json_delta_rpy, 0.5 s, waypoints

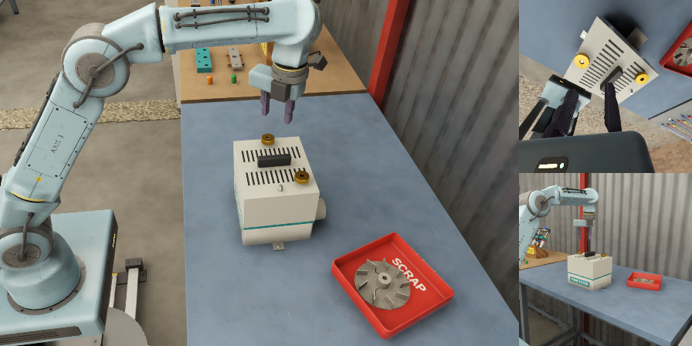R 605 76 246, 0 1 -100, 77 -63 0, 41. Base. Camera 437 -581 715, 13 72 -68, 99 -15 3

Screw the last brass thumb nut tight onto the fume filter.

{"arm": {"position": {"x": 17.4, "y": -23.1, "z": -8.6}, "rotation": {"roll": -0.1, "pitch": 0.0, "yaw": 57.5}}, "base": {"forward": 0.0, "left": -0.5, "turn_left": 0.0}}
